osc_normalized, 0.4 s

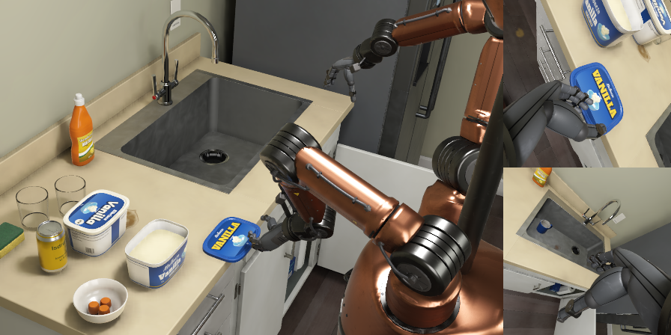R 399 -405 346, 0 0 -100, 91 -43 0, 81, tips 13 -10 103, 18 89 104, 3 90 105, -11 90 102. L 472 -95 69, 72 -63 -29, -27 -64 72, 37, tips 13 -14 105, 17 -63 105, 3 -64 105, -11 -66 102. Camera -24 1171 1138, 32 -77 -55, -90 -43 7

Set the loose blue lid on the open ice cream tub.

[0.000, 0.000, 0.000, 0.000, 0.000, 0.000, -1.00, 0.000, 0.000, 0.000, 0.000, 0.000, 0.000, 0.000, 0.000, 0.000, 0.000, 0.000, 0.000, -0.075, -0.005, -0.129, -0.525, -0.003, 0.534, 0.05, 0.000, 0.011, 0.000, 0.000, -0.013, 0.000, 0.000, -0.007, 0.000, 0.000, 0.000, 0.000]
